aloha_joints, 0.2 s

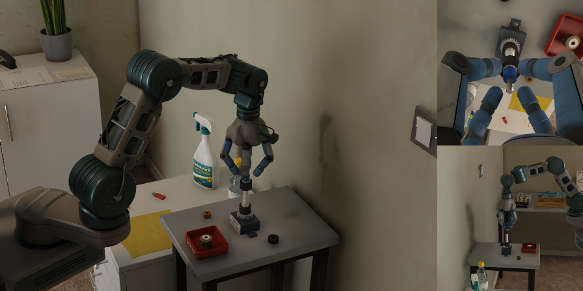R joints 67 -62 27 86 0 67 -134, 552 -186 183, 0 0 -100, -63 77 0, 34, tips 0 -26 158, 26 0 157, 0 27 157, -27 0 158. Torso joints 554. Base. Camera -509 -1151 1028, 62 63 -47, 71 -70 1
[1.163, -1.084, 0.465, 1.508, 0.000, 1.166, -2.337, 0.21, 0.000, -0.026, 0.158, 0.026, 0.000, 0.157, 0.000, 0.027, 0.157, -0.027, 0.000, 0.158, 0.554, 0.000, 0.000, 0.000]

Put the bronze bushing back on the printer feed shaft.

[1.137, -1.057, 0.419, 1.466, 0.000, 1.255, -2.339, 0.22, 0.000, -0.026, 0.158, 0.027, 0.000, 0.157, 0.000, 0.027, 0.157, -0.027, 0.000, 0.158, 0.554, 0.000, 0.000, 0.000]
